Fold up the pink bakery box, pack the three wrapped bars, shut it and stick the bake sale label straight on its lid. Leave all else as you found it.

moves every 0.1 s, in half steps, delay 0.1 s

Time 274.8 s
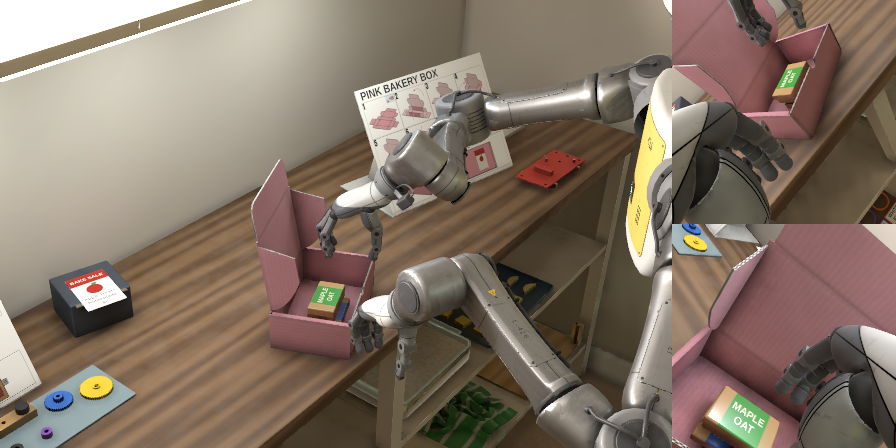C530 R511725600500600500403500523064t512511634i525591636m507591635r489591631e570690676 L524731532500600500552500415064t512489633i525409635m506409636r489409631e597705452

R509500519499496499500e506494522 B502518491
R510498518 B502518491
R512498516500496500500 B502518491
R513498515 B501517491
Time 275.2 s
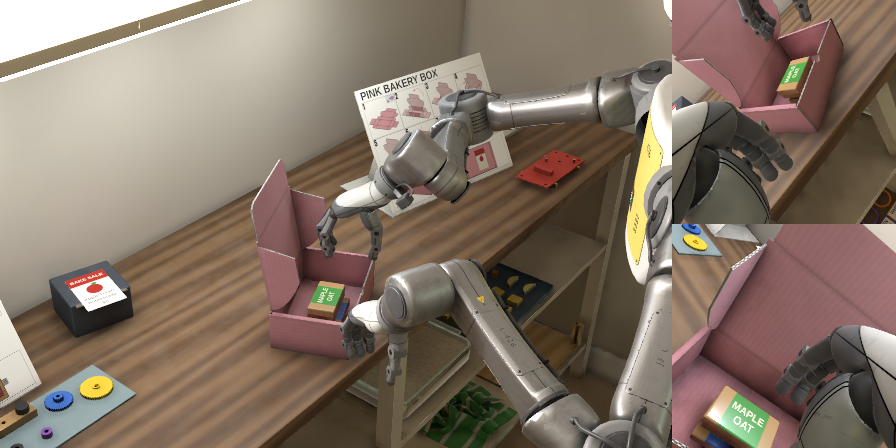C530 R511725601500600500403500523064t512511634i525591636m507591635r489591631e572690676 L520731529500600500550500413064t512489633i525409635m506409636r489409631e591705447

R512498516500496500500 B501517491
R510498518 B502517492
R509498516500496500500 B502517492
R509500516 B501517492
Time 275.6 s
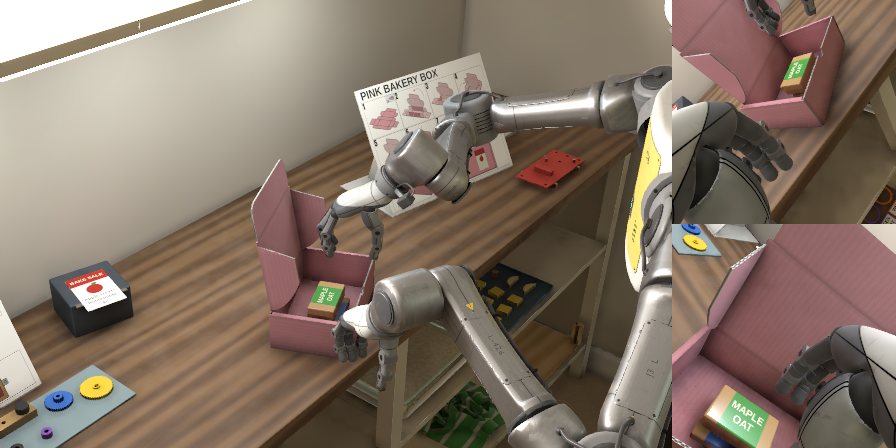C530 R511725601500600500403500523064t512511634i525591636m507591635r489591631e574690675 L517731526500600500547500412064t512489633i525409635m506409636r489409631e586705442

R511498515500498500500 B501517491
R513498515500496500500 B502516491
R511498515 B502516492
R509500516500498500500 B501515493
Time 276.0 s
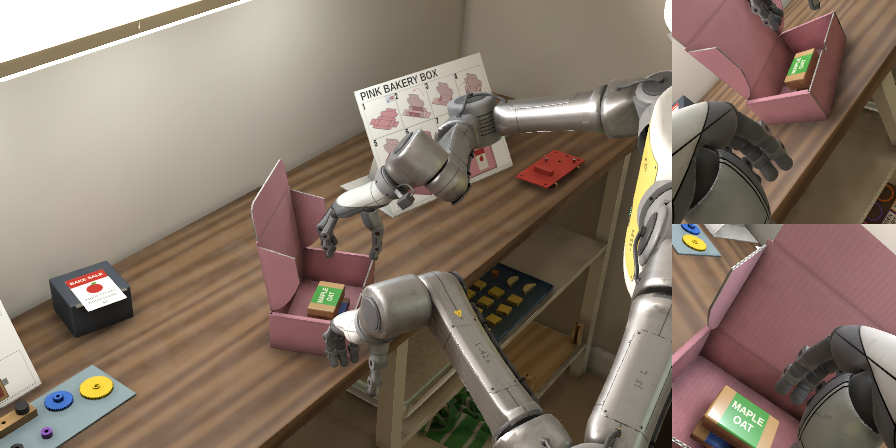C530 R511725600500600500403500523064t512511634i525591636m507591635r489591631e576690674 L513731522500600500545500411064t512489633i525409635m506409636r489409631e580705437

R509498516500498500500 B501515492
R509496513500496500500 B502515492
R509498513 B502514493
R508500512500498500500 B501513494
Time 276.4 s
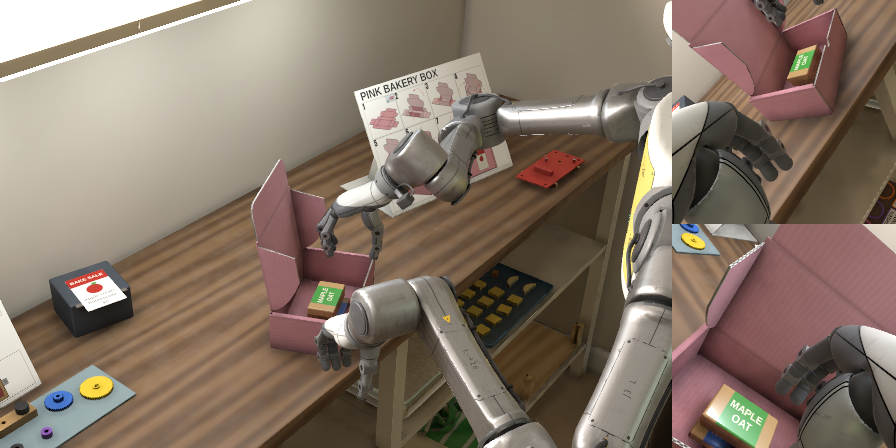C530 R511725601500600500403500523064t512511634i525591636m507591635r489591631e578690672 L510731520500600500543500410064t512489633i525409635m506409636r489409631e574705433

R509498513500498500500 B501513493
R511496512500496500500 B501513493
R509498510 B501513494
R508500512500498500500 B501512495
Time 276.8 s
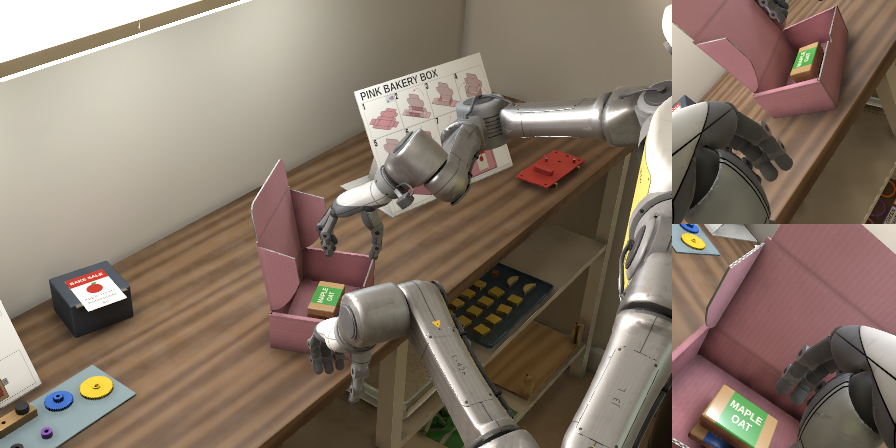C530 R511725601500600500403500523064t512511634i525591636m507591635r489591631e580690671 L507731518500600500541500409064t512489633i525409635m506409636r489409631e570705430

R508498512 B501511494
R508498512500498500500 B501510494
R508498509 B501510495
R508498509500498500500 B501509496
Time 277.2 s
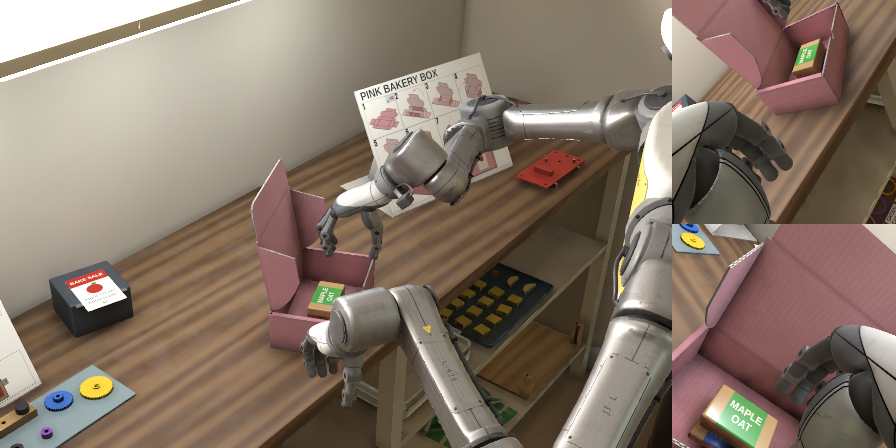C530 R511725601500600501403500523064t512511634i525591636m507591635r489591631e582690670 L504731516500600500540500408064t512489633i525409635m506409636r489409631e566705427

R507498507 B501508496
R505498509500498500500 B501508496
R505498509 B500507496
R505498506 B500506497
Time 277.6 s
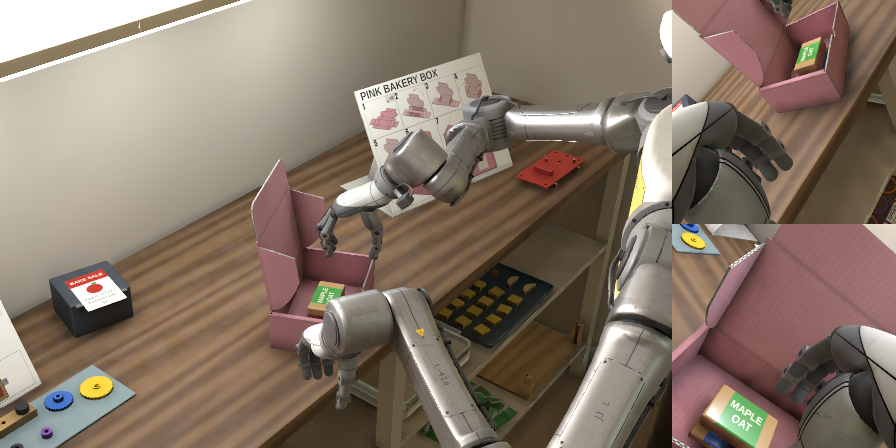C530 R511725601500600501403500523064t512511634i525591636m507591635r489591631e583690670 L502731514500600500539500408064t512489633i525409635m506409636r489409631e563705424

R507498505499498501500 B500506497
R507498505 B501505498
R504500504 B501504498
R504500504 B501503498
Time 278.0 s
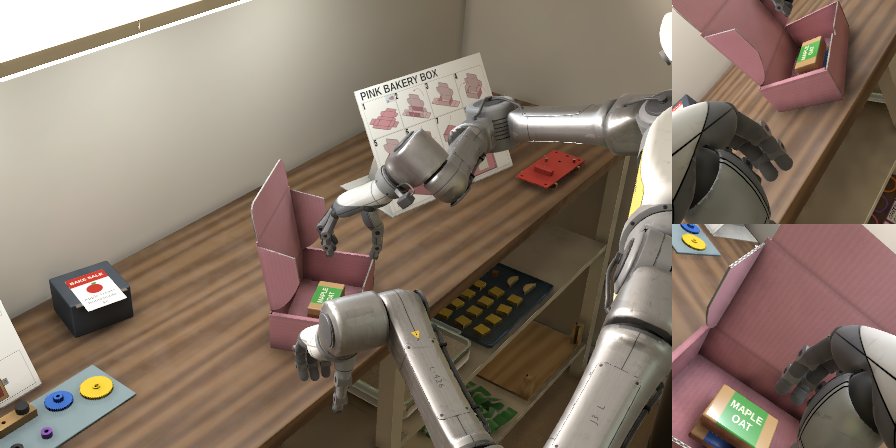C530 R511725601500600500403500523064t512511634i525591636m507591635r489591631e585690669 L501731513500600500538500407064t512489633i525409635m506409636r489409631e561705423

B500503498
hold
R504496502 B500501500
hold
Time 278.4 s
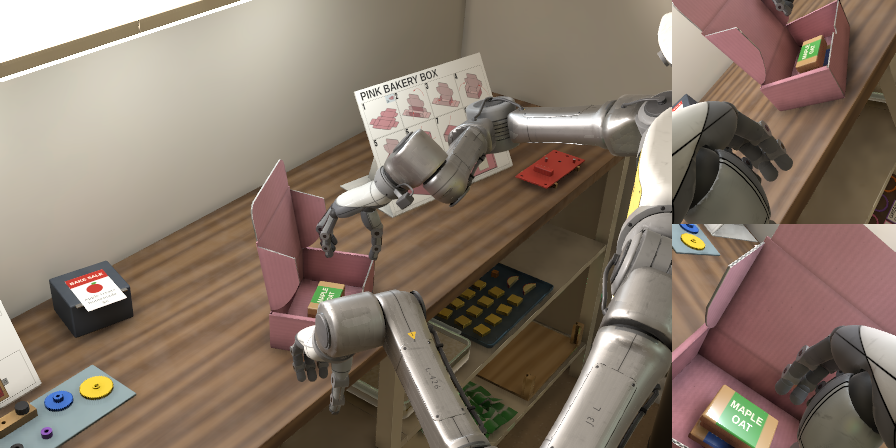C530 R511725601500600500403500523064t512511634i525591636m507591635r489591631e585690669 L500731513500600500538500407064t512489633i525409635m506409636r489409631e560705422

hold
R499494501t500501500 L501498507501498499500
R480464496501500504500t501505500i500497500m500496500r500496500 L502496536506484489500
R458432492502500509500i500495500m500495500r500495500 L502494565514470479500
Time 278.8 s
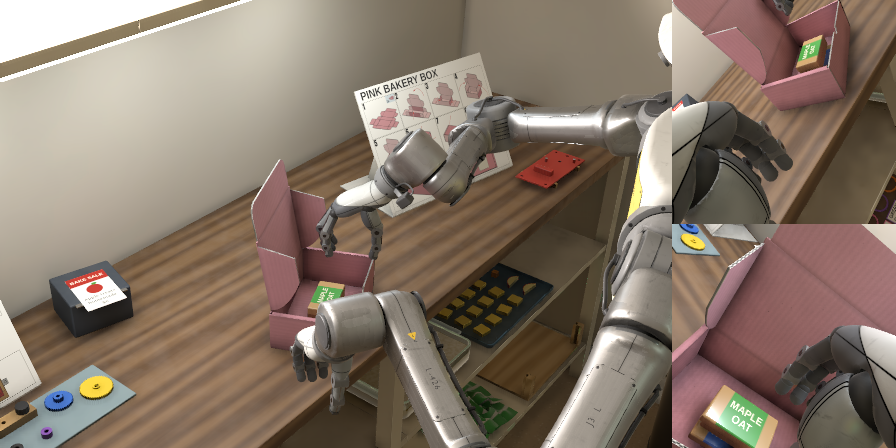C530 R511724601500600500403500523064t512511634i525591636m507591635r489591631e585690669 L500731513500600501538501408064t512489633i525409635m506409636r489409631e559705422

R440410490502498511500t501504500r500495500 L501494582517462474500
R435400491501498510500i500499500m500499500r500497500 L502496589518460473500
R441390494t500506499i499497499m500498500e458430471 L504496591518460473500
R446386497t500501500i500498500e462420473 L504494591520458474500
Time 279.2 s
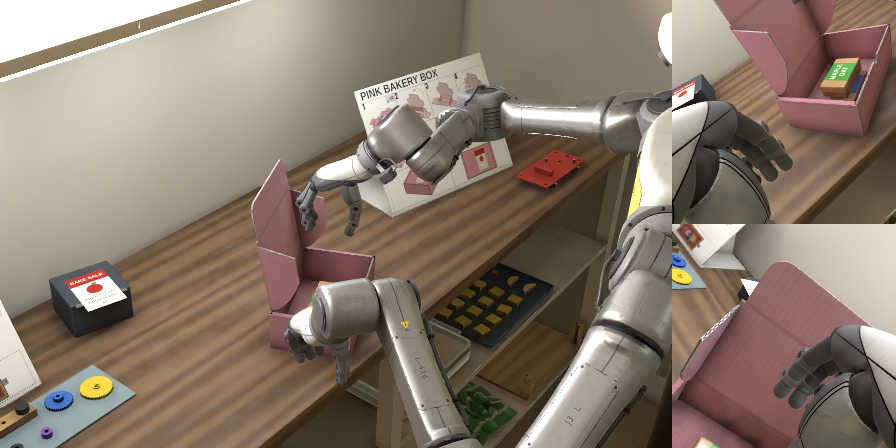C530 R498707599494600501403493523054t513516634i525586636m507586635r489586631e577681664 L501730530516598514560501420064t512489633i525409635m506409636r489409631e553713434

R446388503500500497500t500503500i500497500 L504496594520458474500
R440400511500500494500t500498500i500500501 L504502594518460473500
R425442519499500496500 L498512591514470479500
R417482521i500501500 L494520583509482489500
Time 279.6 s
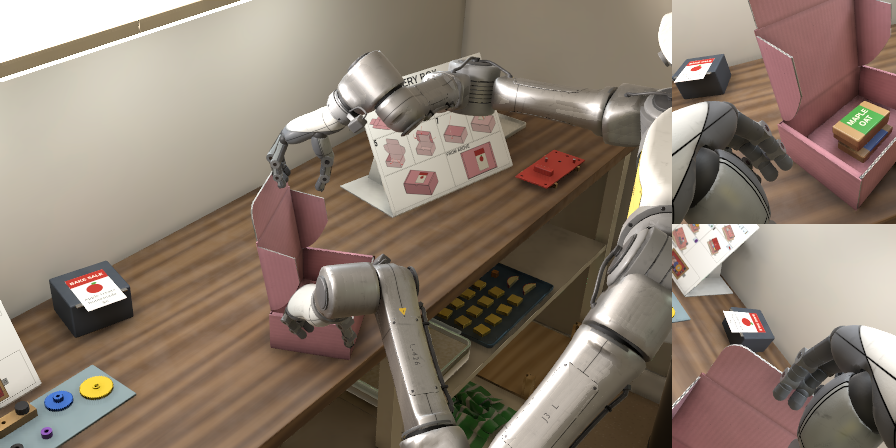C530 R486685599496600501403496522050t513518634i525584636m507584635r489585631e569664657 L501730550529590534581496442064t512489633i525409635m506409636r489409631e549724450

R422506521 L492524566504490496500
R440508517 L493522549
R471506510 L499512525
L502502509
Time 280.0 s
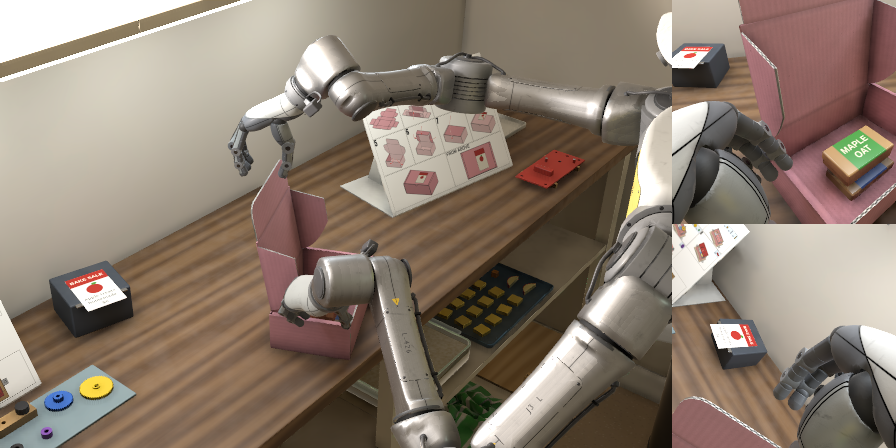C530 R469683603498600501403498522052t513517634i525585636m507584635r489585631e564661649 L499735565531586540586493449064t512489633i525409635m506409636r489409631e547730463

hold
R504500502
R501502501t500502500i500498500m500499500r500498500 L501502501
R506514500t501505500i500494500m500495500r500495500 L501514501
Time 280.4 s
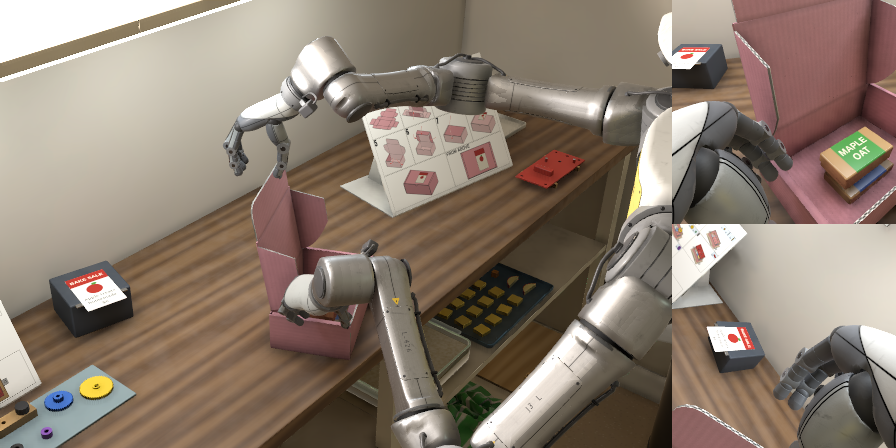C530 R468684603497600501403496523052t513517634i525585636m507584635r489585631e564661648 L499735566530587540586494449064t512489633i525409635m506409636r489409631e547730464

R510526499t501508500i500491500m500492500r500492500 L504524502
R511530501t501509500i500494499m500495500r500495500 L506526503
R510526499500498503500t501503500i500494500m500495500r500495500e503516506 L504522502
R508524500t500503500i500497500m500496500r500496500e504514507 L503516500e511512506
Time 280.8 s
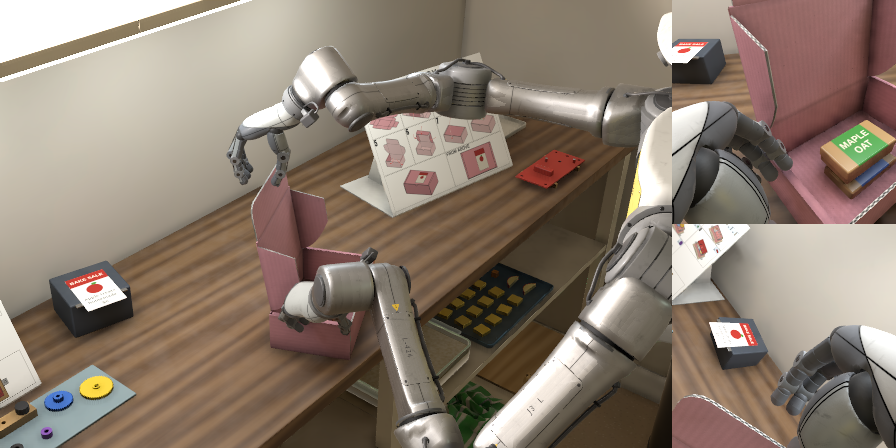C530 R469688603496600501403496523037t514524634i525577635m507578635r489578631e565664649 L499740566530587540586494449064t512489633i525409635m506409636r489409631e549732464

R508522500t499500500i500499500m499500500 L503512500
R508518500t500506499i500498499m500499500 L503514500500500500500
R506516500t500501500i500499500m500499500 L503516500i498500501
R504514502t500501500m500499500
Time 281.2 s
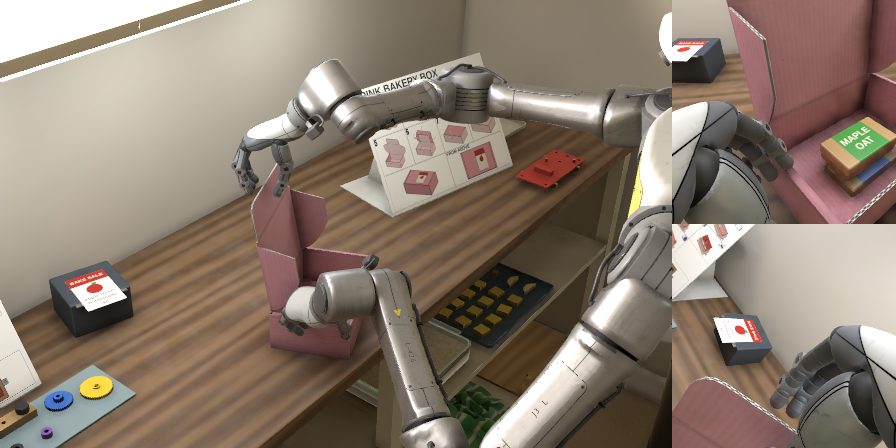C530 R471693603495600501403495522032t515527634i525574635m506576635r489575631e566667651 L499741566529586541586496449063t512489633i527409635m506409636r489409631e551734464

R504512502t500504500i500497500m500498500 Li497500501
Rt500499500i499500500m500500501 Li496499501
R501502501t500499500i500501500m500499500 Li496499500
Li496499500
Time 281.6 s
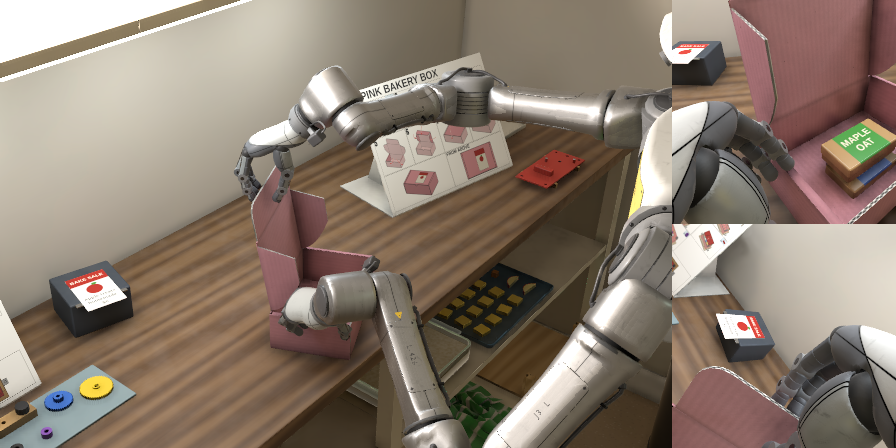C530 R471696603495600501403495522027t515530634i525572635m506574635r489575631e566669652 L499741566528586543586497449063t512489633i527410636m506409636r489409631e551734464

L504516502i496499500
Li496499500
Li495498500
L503516500495500494500
R500500500
hold
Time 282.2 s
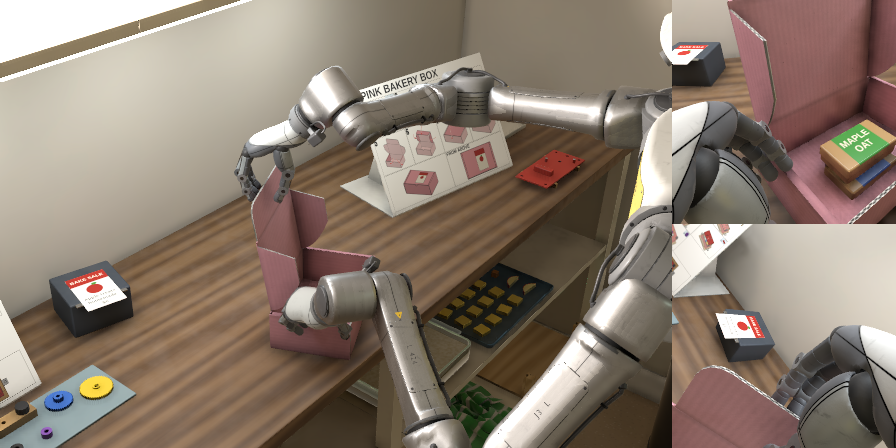C530 R471696603495600501403495522030t515528634i525573635m506573635r489575631e566669651 L499741566528586543586498449063t512489633i525410635m506409636r489409631e551734464

hold
Li496497501
hold
Rt500502500i500497500m500497500r500497500
Rt501504500i500495500m500495500r500495500 Li496496500
Rr500495500
Rt500503500i500495500m500495500r500495500
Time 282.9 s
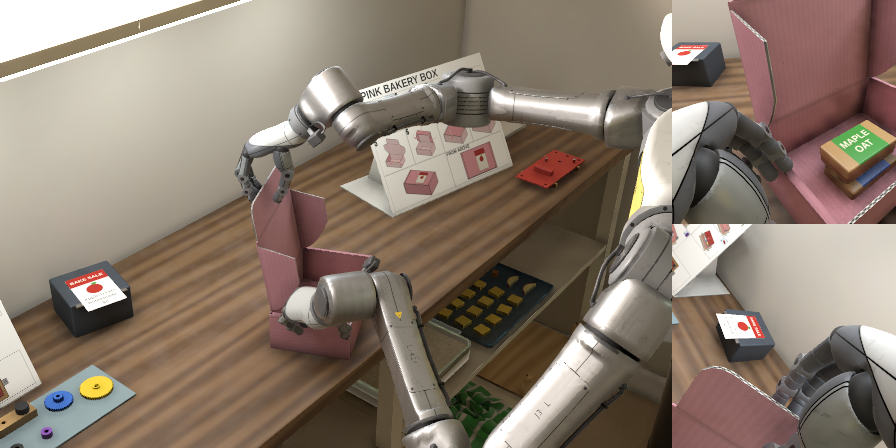C530 R471696603495600501403495522025t515529634i525571635m506571635r489572631e566669651 L499741566528586543586498449063t512489633i525411636m506409636r489409631e551734464

Rt500503500i500495500m500495500r500495500
Ri500495500m500495500r500495500 Li496495500
Rt500503500i500495500m500495500r500495500
Rt500503500i500495500m500495500r500495500
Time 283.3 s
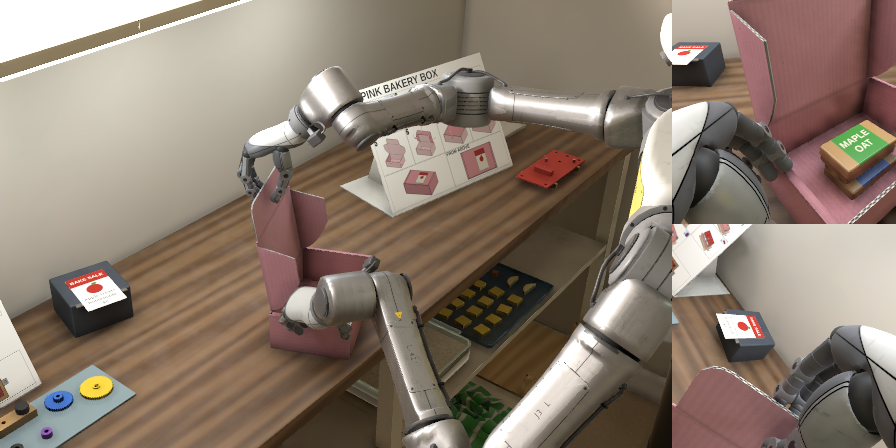C530 R471696603495600501403495522016t516533634i525565635m506565635r489566631e566669651 L499741566528586543586498449063t512489633i525410635m506409636r489409631e551734464

Rt500503500i500495500m500495500r500495500
Rt500503501i500495500m500495500r500495500
Rt501503501i500495500m500495500r500495500 Li496495500
Rt501504500i500496500m500496500r500496500
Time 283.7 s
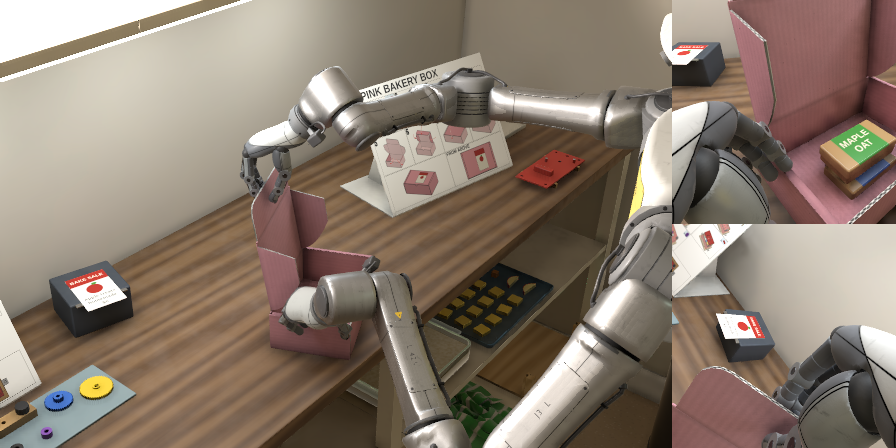C530 R471696603495600501403495522006t516536634i525559636m506559635r489559631e566669651 L499741566528586543586498449063t512489633i525410635m506409636r489409631e551734464

Rt501506500 Li496494500
Rt500503499r500498500
Rt501510497i499495498m500498499r500495500
Rt502517494i498491496m500495497r500497499 Li497494500
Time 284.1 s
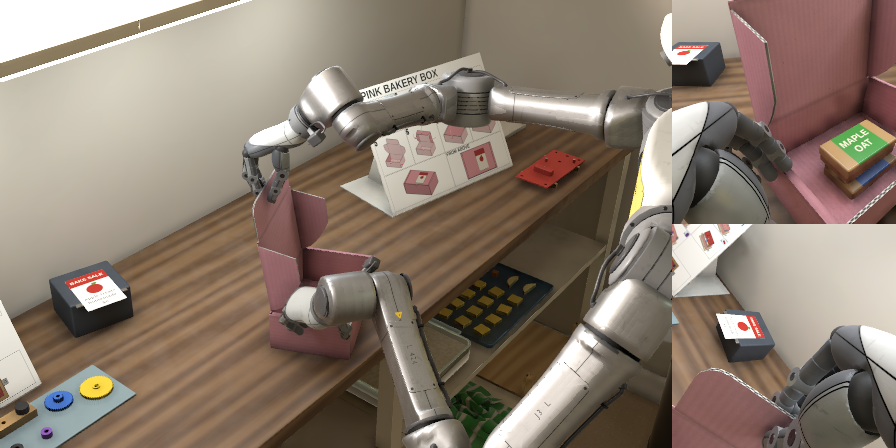C530 R471696603495600501403495522001t517539635i525556636m506556636r489556632e566669651 L499741566528586543586498449063t512489633i525410635m506409636r489409631e551734464

Rt502521492i497489495m500494496r500495498
Rt502521492r500495497
Rt502521492m499494497 L503516500
Rt502520493
Rt502520493r500496498
Rt502521492
Rt502521492
R501498501501502504500t501520492 Li497494501
R507496502502502511500t501520492
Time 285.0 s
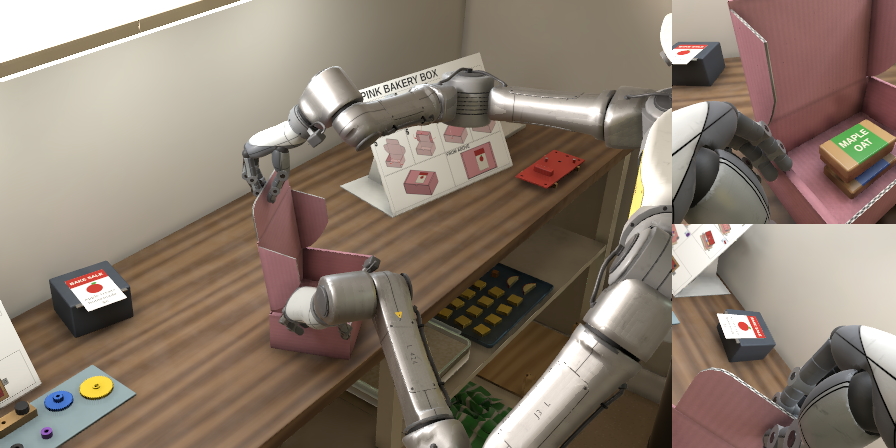C530 R471696603495600501402495521000t517540634i524554635m506555635r488555632e566669651 L499741566528586543586497449063t512489633i525410635m506409636r489409631e551734464

R516496499505502520500t501520492
R520498498507502529500t501520492
R524500497510500534500t501520492r500495498
R526502496508500536500t501520492
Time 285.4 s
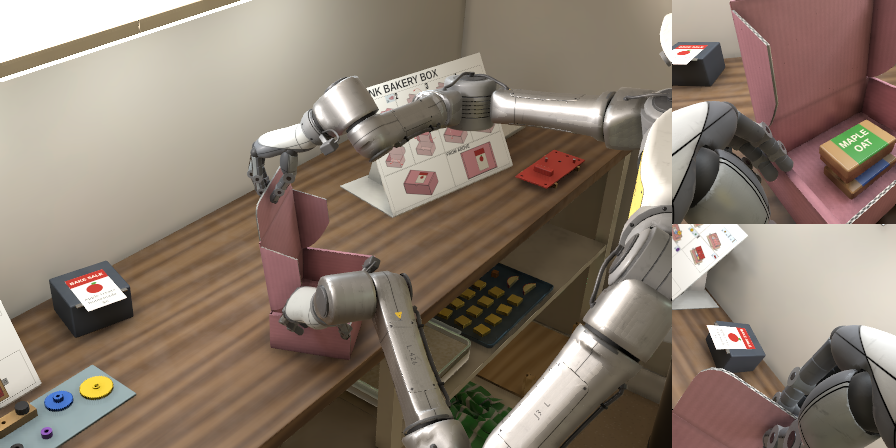C530 R473696602482598504404481522000t517540634i524554635m506555635r488556632e569673655 L499741566528586543586498448063t512489633i525410636m506409636r489409631e551734464

R526506496508500536500t501520492e526542523 Li496493499
R526512496509500537500t501520493r501494497e526544520
R524516497509500537500t501520493e527546518
R521522497508500539500t500520493
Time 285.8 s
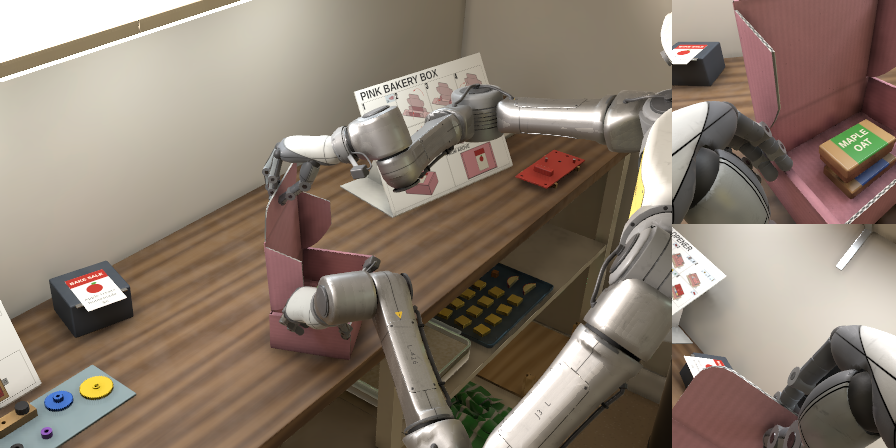C530 R478696601456589510413455520000t517540634i524555635m506555635r488556632e575681661 L500741566528586543586497449064t512489633i525409635m506409636r489409631e551734464

R519526497507500537500t500520493
R517532498508502536500t500519493 Li496495500
R514538498509502537500t500519494e524558497
R513540499509500537500t500518494e526554498
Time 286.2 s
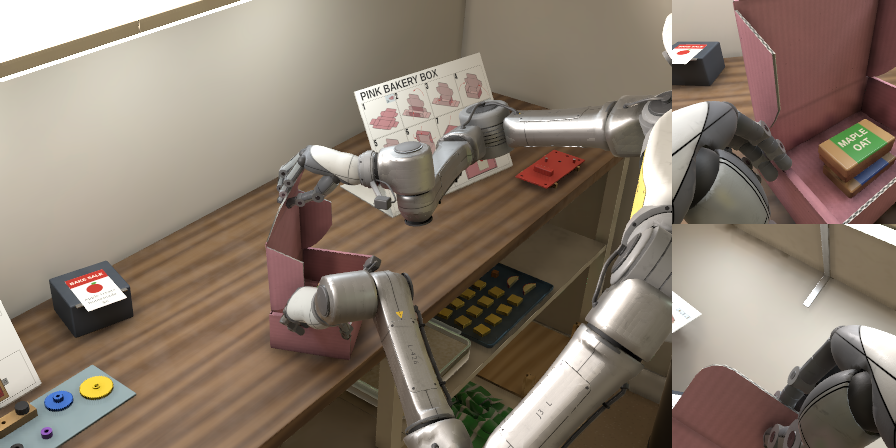C530 R482697600433573515429431516000t517542634i524556636m506556635r489557632e580692663 L500741566528586543586497449064t512489633i525408635m506409636r489409631e551734464

R510542499508500536500t502518493i498487495r500495498e526554496
R510542499508500536500t502518493e522550491 Li497495500
R507538499508500536500t502518493e518542490 Li497495500
R506536500508500536500t502518493e512536486 Li497495500
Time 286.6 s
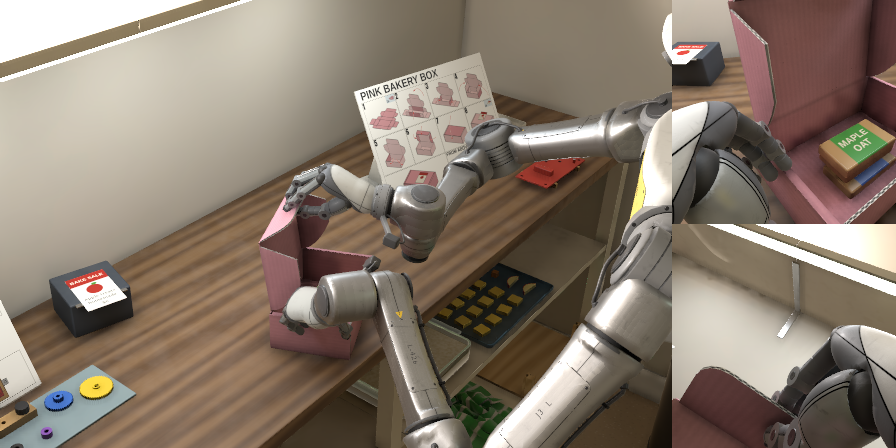C530 R484702600416550519451414511000t517542634i525556636m506556636r489557632e585702662 L500741566528586543586497448064t512489633i525409635m506409636r489409631e551734464

R503532500506500527500t502519493
R500520500t502519493
Rt502519493
Rt502520492r500497499
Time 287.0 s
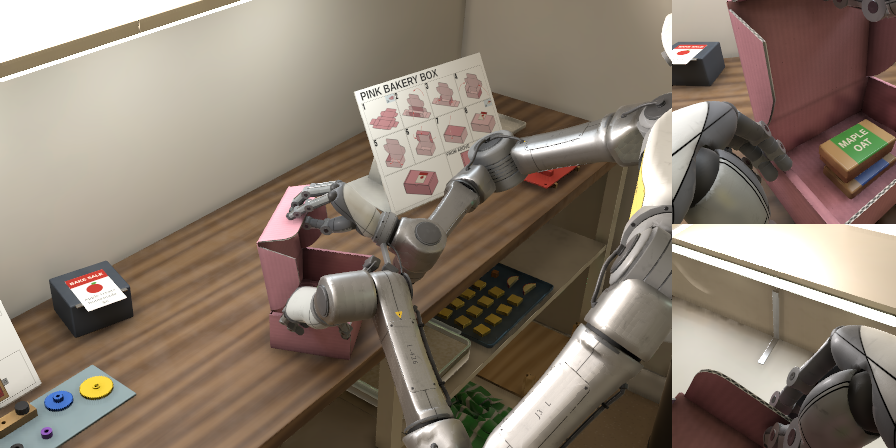C530 R485705600408532521469405507000t517542634i525555636m506556636r489556632e587707661 L499741566528586543586497449064t512489633i525409635m506409636r489409631e551734464

Rt502520492
R497508497499502496500t501510497i498494498m500496499r500498499
R499510490498502491500t500500501i500499500m500499500r500500499
R502516485498500486500t500499500i500501500m500501500r500501500
R505524488497500484500
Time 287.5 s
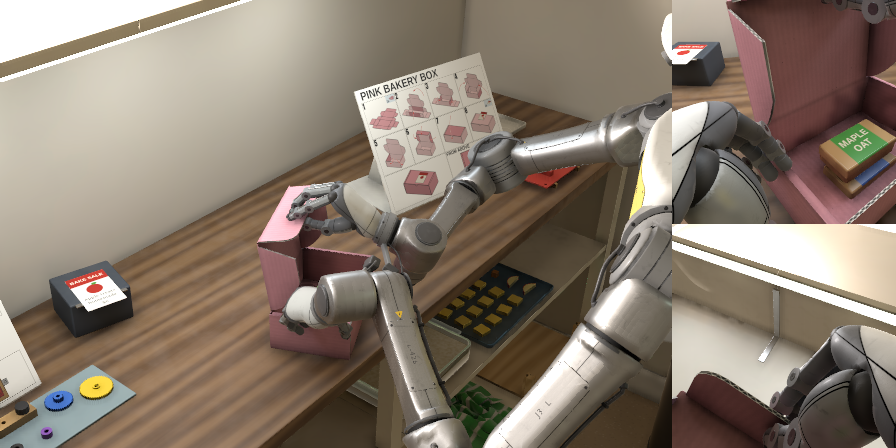C530 R486706599408534521467406508000t517541635i525556636m507557636r489556632e587708660 L499741566528586543586497449063t512489633i524410635m506409636r489409631e551734464

R506528495495500480500t500500499i500501499m500500499r500501500 Li498495501
R506532497494500476500t500499499m500500499r500501500
R501534499493500468500t500497499i500503499m500502498r500505500e499496501
R494534500493500466500t499494499i499509499m499505497r500510499e493490501
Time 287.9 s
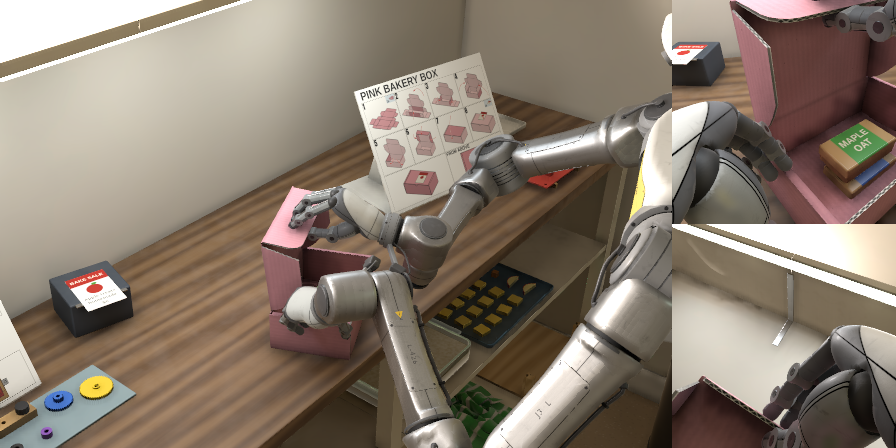C530 R488710597413546520456411510010t516537635i526562637m507564637r489559633e588709660 L499741566528586543586497449064t512489633i525409636m506409636r489409631e551734464

R490532501493500466500t499493498i499511498m499505496r500509499
R489528502493500468500t498490498i498511497m499506496r500512499
R491520502494500476500t498489499i498511497m500507497r500510499 Li497495500
R499514501497500484500t498490500i497512497m500509498r500511500
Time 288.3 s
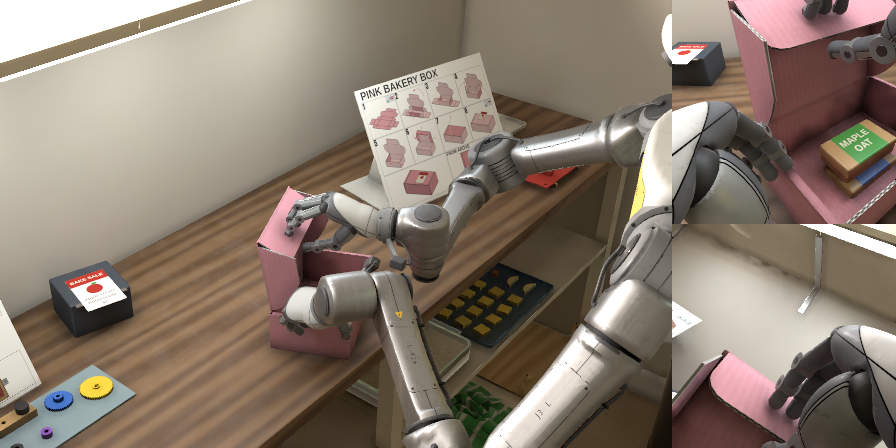C530 R487716597425564517438423514032t515528633i526575635m506576635r489571632e587708660 L499741566528586543586497449063t512489633i525410636m506409636r489409631e551734464

R507502499498500489500t499491501i499511499m500509499r500510500
R517484498499500490500t498491501i501507502m501510500r500511500
R520464498496502487500t498490501i502506503m501511500r500509500e490474507
R516452499494502478500t498490500i501506502m501513500r500512500e480460507
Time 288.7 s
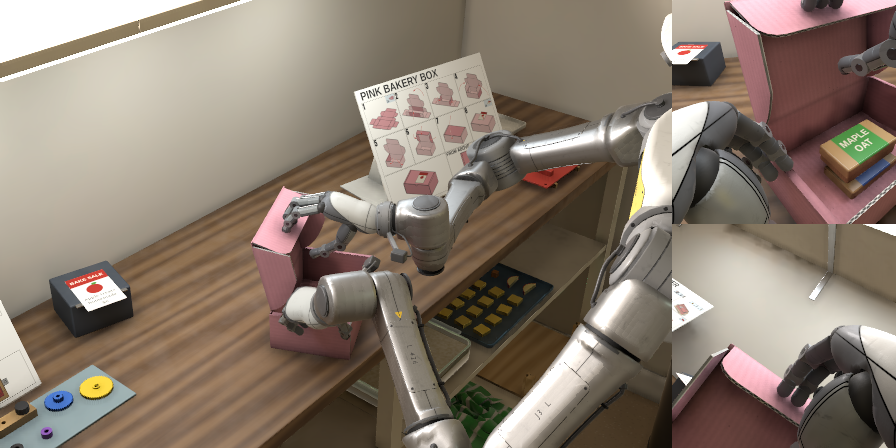C530 R489716597431570516431429515058t513515634i524589633m506590633r489585631e586706660 L499741566528586543586497449063t512489633i525410636m506409636r489409631e551734464

R512440492493500471500t498490500i500509501m500508502r500512500e469448501
R515430481492500464500t498489500i500512500m500505502r500512500e458442489
R509432481493500463500t498489500i500512500m500505502r500510500e456436484 Li496494499
R495448491493500463500t498489499i500510499m500507500r500510500
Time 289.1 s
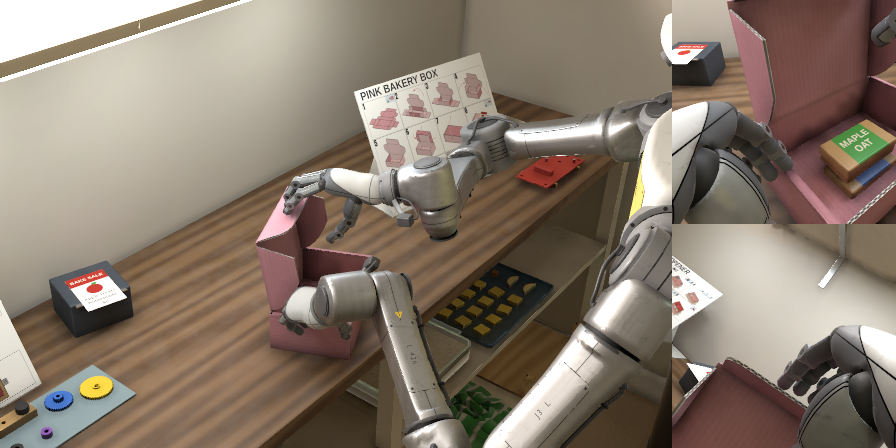C530 R493704595446583512419444519083t511502634i525600636m507602635r489600631e580696661 L499741566528586543586497449063t512489633i525410636m506409636r489409631e551734464

R476464503491500463500t499492499i500508499m500510500r500509500
R464476511491500463500r500507500
R457488512492500464500i500502500r500504500
R451500512492500464500i500501500
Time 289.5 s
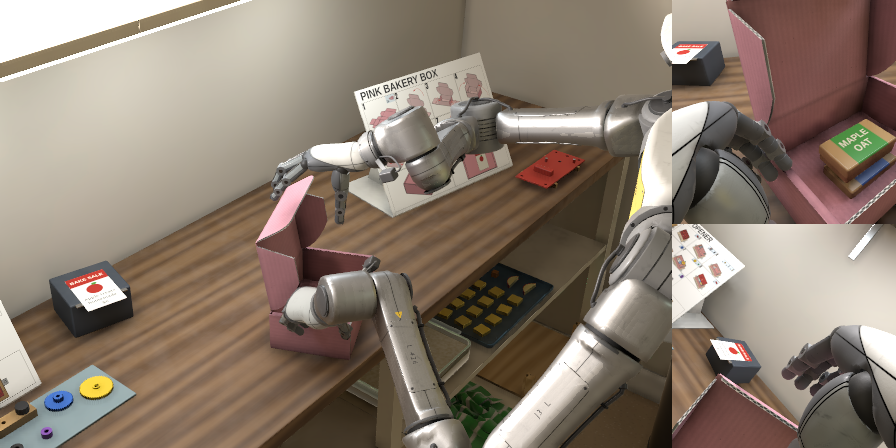C530 R490696594470595507407470521104t509490633i525612635m507612635r489611632e573685657 L499741566528586543586497449064t512489633i525409635m506409636r489409631e551734464

R448512511492500464500
R447522513492500464500
R454532512490500466500 Li496494501
R468542510492502467500
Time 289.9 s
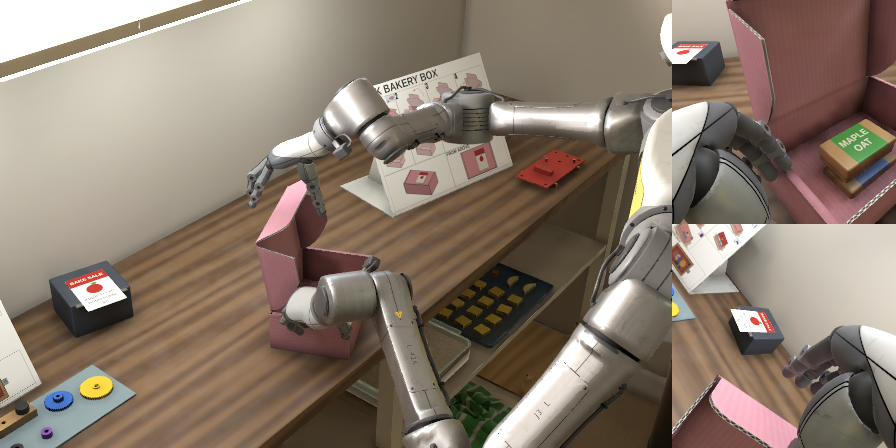C530 R480698596498600501402498522104t509490633i525613635m507613635r489613632e567678649 L499741566528586543586497449064t512489633i525409635m506409636r489409631e551734464

R490546507493502468500
R511544501493500471500
R530528494493500471500e495496488 Li496494500
R541502495493500471500
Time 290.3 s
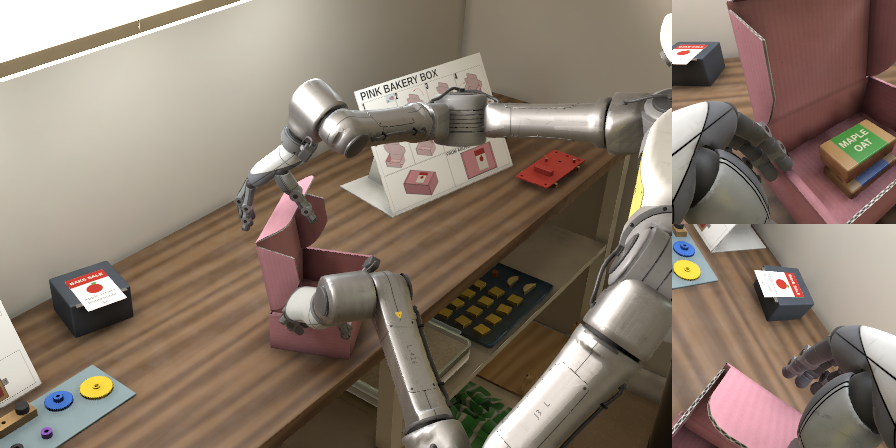C530 R478707596522597495405523522104t509490633i525613635m507613635r489613632e563676642 L499741566528586543586497448063t512489633i525410636m506409636r489409631e551734464

R544484492494500476500
R547482490495500480500e498482504
R537488493497500484500e501482507
R520494498
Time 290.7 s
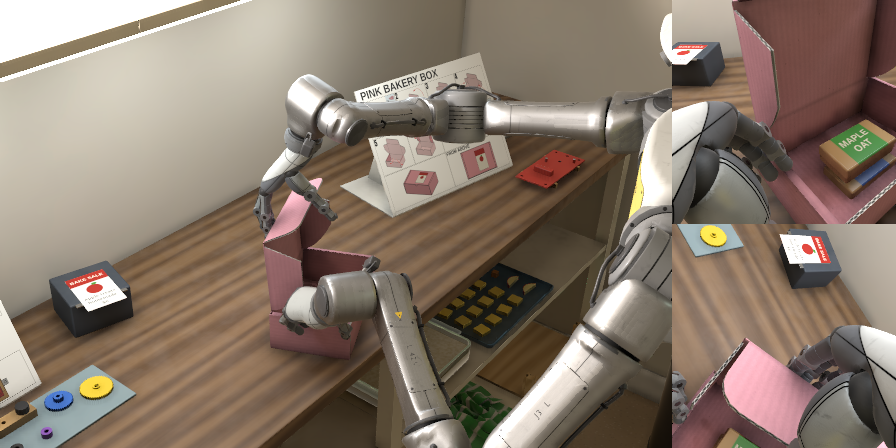C530 R488706594539592491411540520104t509490633i525613635m507613635r489613632e562673642 L499741566528586543586497448063t512489633i525410636m506409636r489409631e551734464

hold
hold
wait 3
R501502501
hold
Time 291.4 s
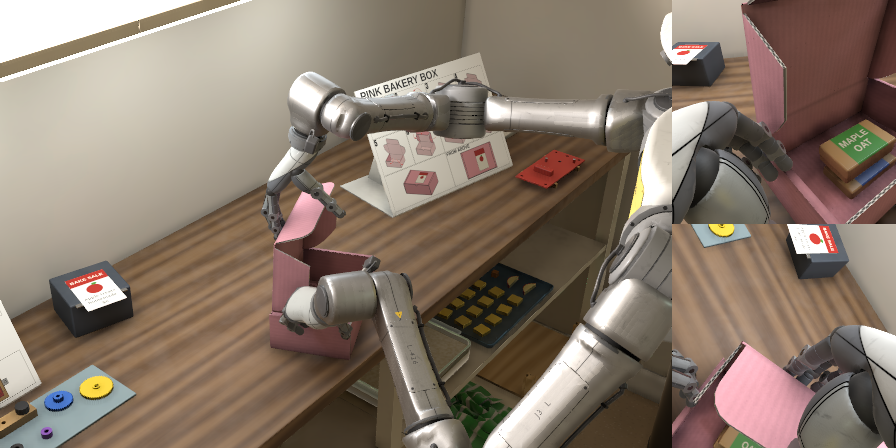C530 R491705594542590490412544520104t509490633i525613635m507613635r489613632e563672643 L499741566528586543586497448063t512489633i525409636m506409636r489409631e551734464

hold
hold
R517496498495500480500t501505501i500494501m500496500r500497500e493472493
R534496496493502466500t501508501i500490501m500492500r500493500e492448494
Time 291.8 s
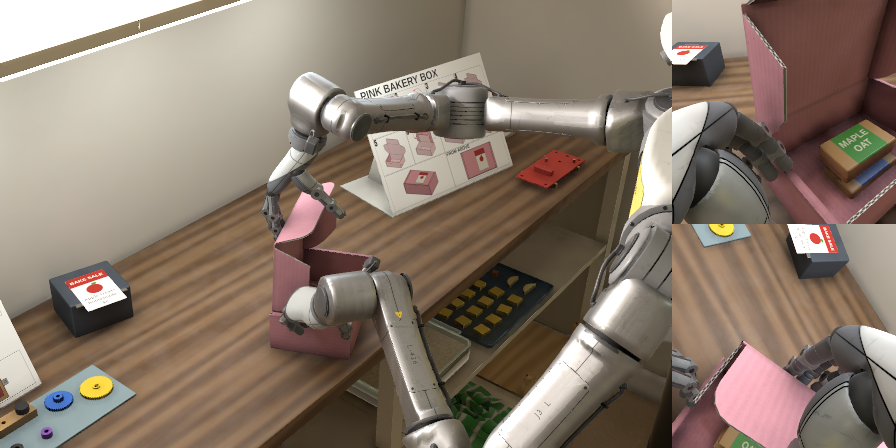C530 R491706594544589490413545520104t509490633i525613635m507613635r489613632e563672643 L499741566528586543586497448063t512489633i525409636m506409636r489409631e551734464

R543502494496502487500t502511500i500495501m499500500r500490500e507464526
R544514492503500519500t502510500i500501500m500503500r500490500
R546522494507500532500t502509500r500490500
R543522494508500533500t501505500r500501500
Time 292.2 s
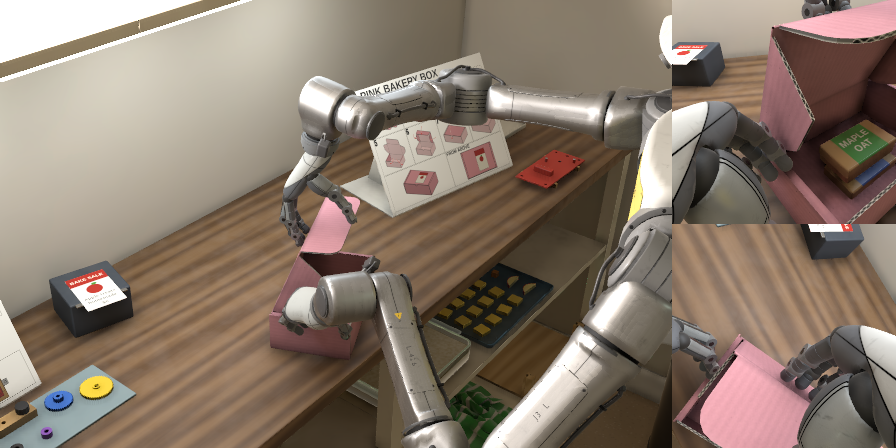C530 R500707592545588490414547520091t511503634i525609635m506612635r489602631e565667649 L499741566528586543586498448063t512489633i525409636m506409636r489409631e551735464

R536524492507500529500t501505500
R530524492506500527500t501504500
R526522496504500526500t501504500 Li497494500
R523524496504500523500t500506500i500494501m500497500
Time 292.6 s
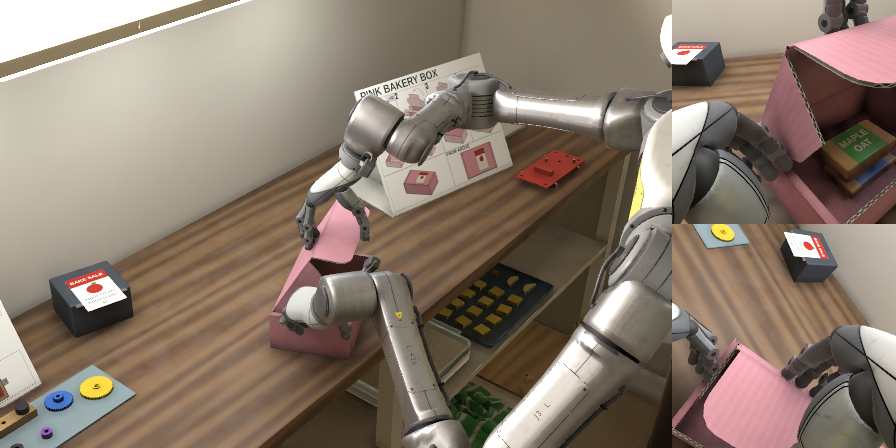C530 R506711590524597495406524522087t512509634i525611635m507613635r489607631e571673657 L499741566528586543586497448063t512489633i524410636m506409636r489409631e551735464

R523524496503500519500t500504500r500497501 Li497493500
R522524494503500516500t500503500r500496501 Li497493500
R517522495505500514500t500504500i500490502m500494501 L501516499i497493499
R511512498505500514500t500505499i500491501m500495500r500499500
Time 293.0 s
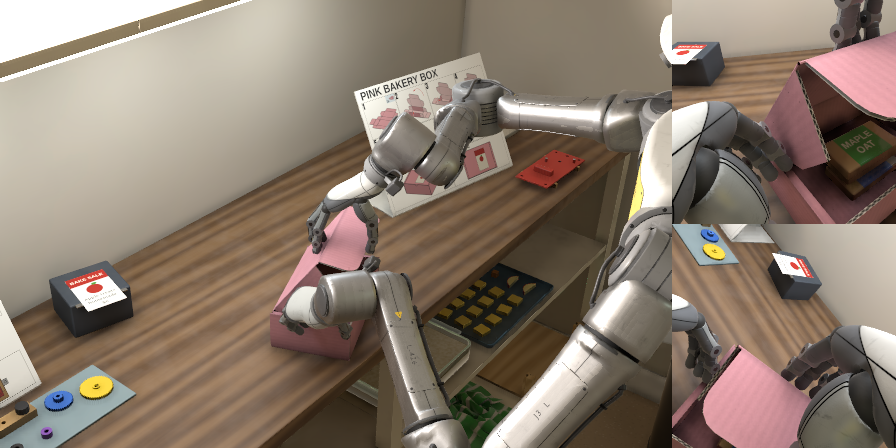C530 R509716590508600498403508523079t513514634i525608635m507610635r489605631e574678661 L499741566528586543586497448063t512489633i525409635m506409636r489409631e551735464

R510508499503500516500t500505500i500491501r500499500
R510504499503500516500t500504500i500492501m500496500
R507502499t500503500i500493500m500497500r500499500
R503500500500500503500t500503499m500497500r500499500
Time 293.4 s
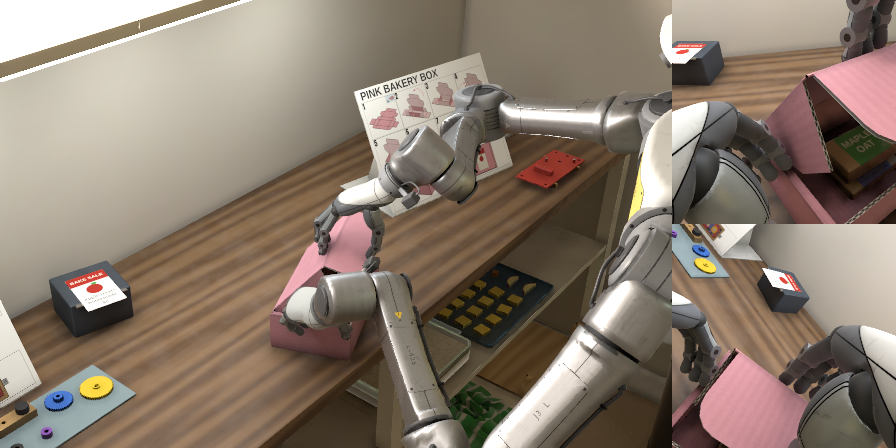C530 R511717589496600501403496523068t513519634i525602636m507604635r489605631e576681663 L500741566529586543586497448064t512489633i525409634m506409636r489409631e551735464

Rt500503499i500494500m500498500r500499500 Li496494501
Rt500503500i500494501m500497500r500499500
R503502500t499502500r500499500
R514506504501504501500t499502500i500494500m500498500r500499500
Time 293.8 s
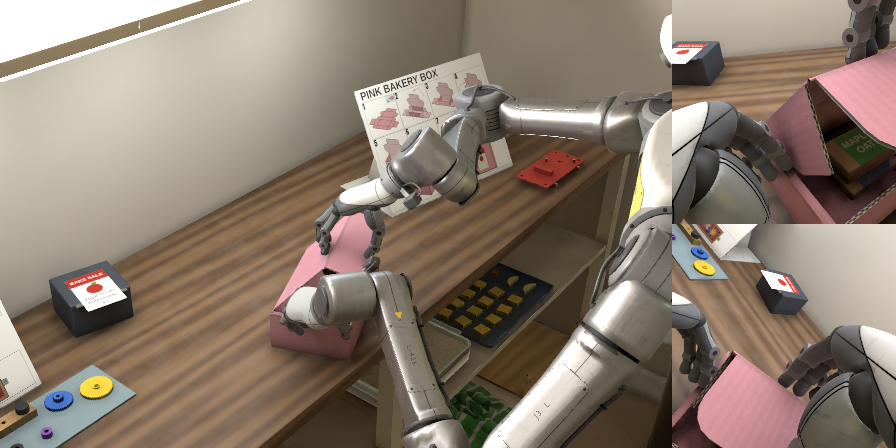C530 R511717589496600501403496523061t514523633i525599636m506601635r489603631e577682663 L499741566529586543586497448064t512489633i525409635m506409636r489409631e551735464

R524510508501508504500t499501500m500498500r500499500
R514516509t499502500i499495500r500499500
R498522507501502501500t498487501i499493500m500491500r500489500
R491526505503500506500i499492500r500489500e506510500
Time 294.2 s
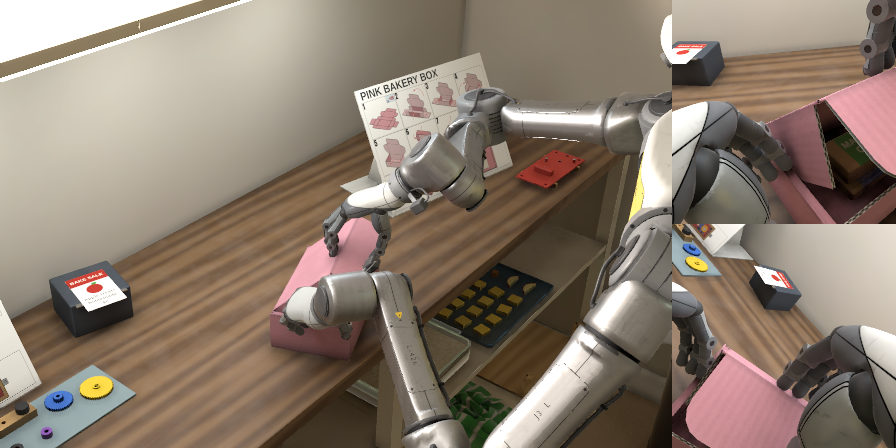C530 R514719591493600502404493526057t514524633i525595635m506599635r489602631e578684664 L500741566528586543586497448064t512489633i525409635m506409636r489409631e551735464

R491530502504500513500t498489500
R491532502505500517500i500496500 Li496494500
R491534502503500516500
R487530504504500510500
